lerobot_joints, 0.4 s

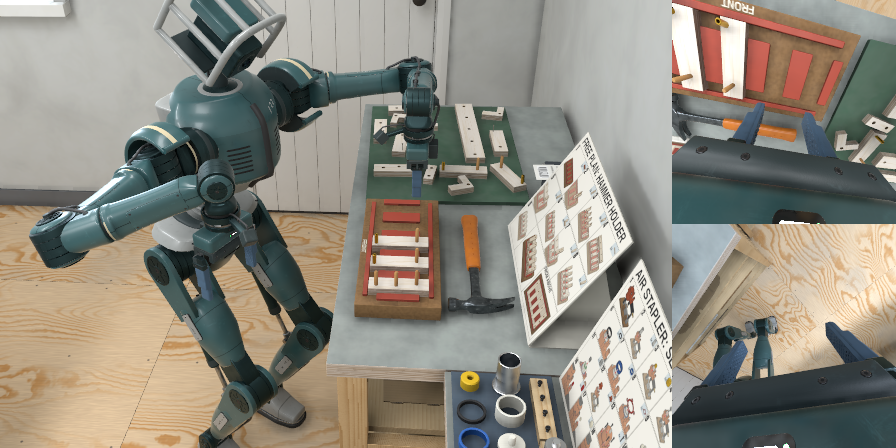R joints 107 78 -84 121 -75 108 -134, 344 -338 1042, 0 0 -100, 0 -100 0, 110. L joints 93 45 -78 106 96 -103 -88, 439 187 1007, 2 0 -100, -50 87 -1, 53. Torso joints 352. Base. Camera 1162 -1087 1899, -50 66 -56, 81 59 -3
{"right_j1.pos": 106.9, "right_j2.pos": 77.8, "right_j3.pos": -83.7, "right_j4.pos": 120.7, "right_j5.pos": -74.6, "right_j6.pos": 107.6, "right_j7.pos": -134.5, "right_grip.pos": 100, "left_j1.pos": 93.5, "left_j2.pos": 45.2, "left_j3.pos": -78.2, "left_j4.pos": 106.2, "left_j5.pos": 95.6, "left_j6.pos": -102.7, "left_j7.pos": -88.5, "left_grip.pos": 48, "t1.pos": 352.5, "forward.pos": 0.0, "left.pos": 0.0, "turn_left.pos": 0.0}

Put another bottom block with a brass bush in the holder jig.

{"right_j1.pos": 106.9, "right_j2.pos": 77.7, "right_j3.pos": -83.7, "right_j4.pos": 120.7, "right_j5.pos": -74.7, "right_j6.pos": 107.6, "right_j7.pos": -134.5, "right_grip.pos": 100, "left_j1.pos": 91.4, "left_j2.pos": 62.1, "left_j3.pos": -75.4, "left_j4.pos": 110.6, "left_j5.pos": 95.5, "left_j6.pos": -104.2, "left_j7.pos": -101.8, "left_grip.pos": 52, "t1.pos": 352.5, "forward.pos": 0.0, "left.pos": 0.0, "turn_left.pos": 0.0}
